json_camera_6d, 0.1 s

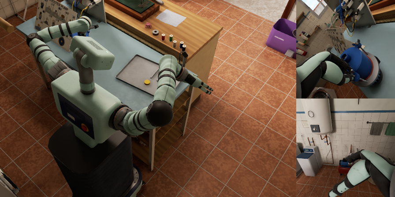R 248 -66 1274, 57 12 81, 59 63 -51, 81, tips 13 -10 103, 18 89 104, 3 90 105. L -420 -388 1810, -1 62 79, 60 63 -49, 6, tips 12 -27 105, 21 -45 106, 5 -47 105. Base. Camera 1438, 1 -62 -79
{"right": {"position": [0.248, -0.066, 1.274], "rotation": [0.575, -0.766, -0.287, 0.587, 0.630, -0.508], "gripper": 0.081, "thumb": [0.013, -0.010, 0.103], "index": [0.018, 0.089, 0.104], "middle": [0.003, 0.090, 0.105]}, "left": {"position": [-0.420, -0.388, 1.810], "rotation": [0.801, -0.466, 0.376, 0.599, 0.633, -0.491], "gripper": 0.006, "thumb": [0.012, -0.027, 0.105], "index": [0.021, -0.045, 0.106], "middle": [0.005, -0.047, 0.105]}, "base": [0.000, 0.000, 0.000]}

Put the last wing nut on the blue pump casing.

{"right": {"position": [0.248, -0.066, 1.274], "rotation": [0.575, -0.766, -0.287, 0.587, 0.631, -0.508], "gripper": 0.081, "thumb": [0.013, -0.010, 0.103], "index": [0.018, 0.089, 0.104], "middle": [0.003, 0.090, 0.105]}, "left": {"position": [-0.419, -0.386, 1.812], "rotation": [0.801, -0.467, 0.375, 0.599, 0.633, -0.490], "gripper": 0.000, "thumb": [0.014, -0.036, 0.102], "index": [0.019, -0.039, 0.104], "middle": [0.005, -0.043, 0.103]}, "base": [0.000, 0.000, 0.000]}
